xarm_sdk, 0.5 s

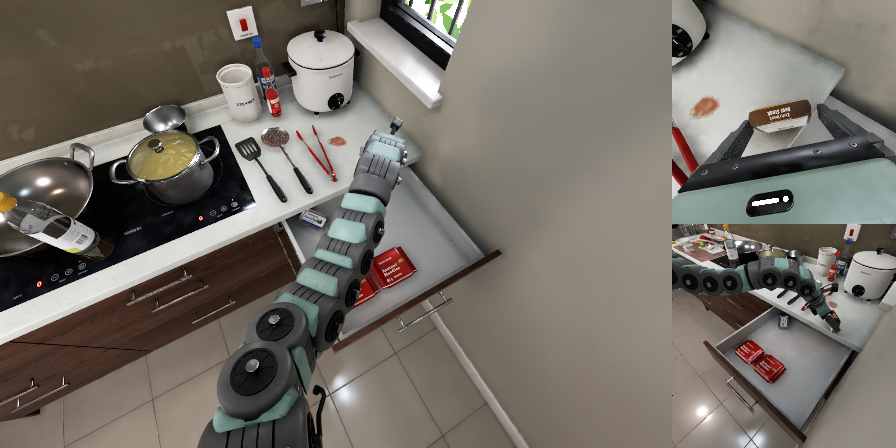R 860 295 904, 56 26 -79, 42 -91 0, 110. Base. Camera 271 39 1578, 37 29 -88, 61 -79 0
arm.set_servo_cartesian([860.1, 294.9, 903.7, 180.0, -38.1, 24.8])
arm.set_gripper_position(850)
base.move(0.0, 0.0, 0.0)

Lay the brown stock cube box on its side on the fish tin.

arm.set_servo_cartesian([860.9, 295.4, 903.9, 179.9, -38.1, 24.5])
arm.set_gripper_position(649)
